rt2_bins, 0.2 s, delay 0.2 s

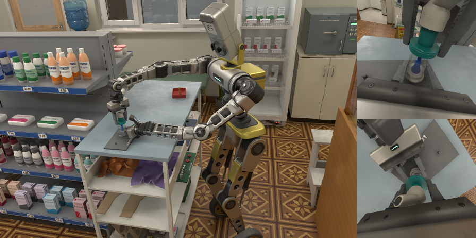R 616 -179 978, 0 0 -100, 91 42 0, 50. L 616 -179 911, 60 -74 -30, -77 -63 1, 43. Base. Camera 759 1317 1751, -27 -84 -47, -94 33 -5

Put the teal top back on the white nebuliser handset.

0 128 128 119 128 128 128 162 128 128 128 128 128 128 178 128 128 128
